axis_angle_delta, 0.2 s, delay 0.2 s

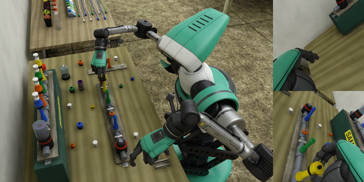R 498 -219 144, 3 5 -100, 34 94 6, 21, tips 14 28 123, 23 65 125, 5 63 124, -10 43 56, -22 42 51. L 440 400 273, 0 0 -100, -100 0 0, 96, tips 15 12 123, 24 -105 124, 6 -106 125, -10 -40 66, -21 -39 59. Base. Camera 611 865 1001, -19 -72 -67, -96 27 -1

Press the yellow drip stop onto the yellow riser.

right position: 0.1 -0.1 0.3; rotation: -0.48 0.87 0.08 1.1; gripper: 0.6; thumb: 0.3 2.6 -0.9; index: -0.2 -1.3 -0.4; middle: 0.0 -1.2 -0.4; ring: 0.0 0.0 0.0; little: 0.0 0.0 0.0
left position: 0.3 -0.1 0.0; rotation: 0.43 0.90 0.01 0.1; thumb: 0.0 0.0 0.0; index: -0.1 0.0 0.0; middle: 0.0 0.0 0.0; ring: 0.0 0.0 0.0; little: 0.0 0.0 0.0
base: 0.0 0.0 0.0
